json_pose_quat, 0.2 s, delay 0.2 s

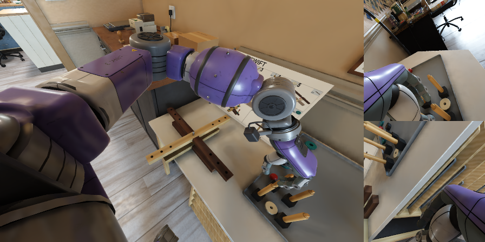R 172 -53 17, 23 96 -15, 70 -27 -66, 5, tips 15 37 124, 21 56 125, 4 56 125, -13 57 121. L 435 -29 156, 0 1 -100, -7 100 1, 24, tips 15 -28 124, 24 -66 125, 6 -67 125, -10 -40 67. Base. Head 45 47. Camera 170 56 505, 48 48 -73, 71 -71 0
{"right": {"position": [0.172, -0.053, 0.017], "rotation": [0.561, -0.723, -0.226, -0.333], "gripper": 0.005, "thumb": [0.015, 0.037, 0.124], "index": [0.021, 0.056, 0.125], "middle": [0.004, 0.056, 0.125], "ring": [-0.013, 0.057, 0.121]}, "left": {"position": [0.435, -0.029, 0.156], "rotation": [0.001, 0.036, -0.999, -0.004], "gripper": 0.024, "thumb": [0.015, -0.028, 0.124], "index": [0.024, -0.066, 0.125], "middle": [0.006, -0.067, 0.125], "ring": [-0.010, -0.040, 0.067]}, "base": [0.000, 0.000, 0.000], "head": [0.787, 0.819]}

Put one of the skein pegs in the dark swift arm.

{"right": {"index": [0.021, 0.057, 0.125], "middle": [0.003, 0.056, 0.125]}, "left": {"position": [0.433, -0.044, 0.149], "rotation": [-0.001, 0.044, -0.999, -0.001], "gripper": 0.023, "index": [0.024, -0.067, 0.126], "middle": [0.006, -0.066, 0.126]}}
